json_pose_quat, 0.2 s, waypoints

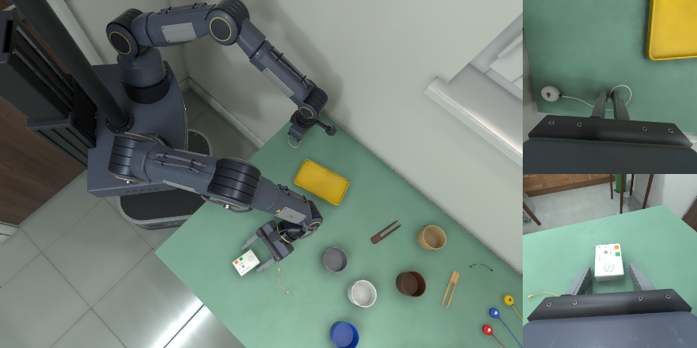R 352 -487 778, -72 -38 -58, -47 88 0, 70. L 564 -98 775, 0 0 -100, -72 -70 0, 13. Base. Camera 303 -543 1786, 10 30 -95, 99 -13 7
{"right": {"position": [0.352, -0.487, 0.778], "rotation": [0.446, 0.215, -0.862, 0.110], "gripper": 0.070}, "left": {"position": [0.564, -0.098, 0.775], "rotation": [0.000, 0.922, -0.388, -0.001], "gripper": 0.013}, "base": [0.000, 0.000, 0.000]}

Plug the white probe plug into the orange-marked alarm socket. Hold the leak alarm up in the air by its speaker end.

{"right": {"position": [0.353, -0.487, 0.779], "rotation": [0.446, 0.211, -0.863, 0.108]}, "left": {"position": [0.565, -0.098, 0.774]}, "base": [0.000, 0.000, -0.001]}
